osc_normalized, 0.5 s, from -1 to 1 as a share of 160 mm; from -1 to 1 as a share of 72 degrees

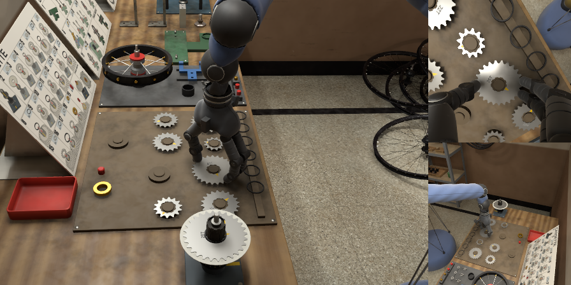R 544 -635 29, 0 1 -100, -15 99 1, 78, tips 0 -51 177, 15 49 178, -15 50 178. Base. Camera 1137 -88 728, -58 -54 -62, -70 71 4

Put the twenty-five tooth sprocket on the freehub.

[0.003, -0.003, -0.005, 0.000, 0.000, 0.000, 0.21, 0.000, 0.055, -0.006, 0.000, -0.042, -0.005, 0.000, -0.043, -0.004, 0.000, 0.000, 0.000]
